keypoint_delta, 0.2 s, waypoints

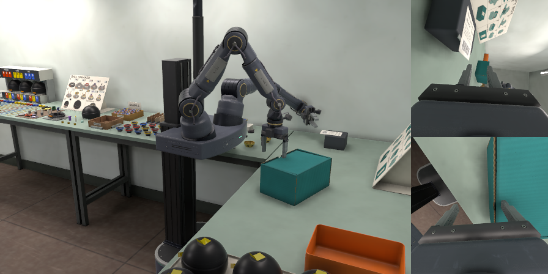R 298 558 1526, 1 100 0, 68 -1 -74, 100. L 638 572 2060, 17 19 -97, -2 -98 -20, 34. Base. Camera 1475, 0 30 95, 100 1 0

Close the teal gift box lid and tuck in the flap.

R502488500497499503503500496 L499512501509502501507502501 B500500500
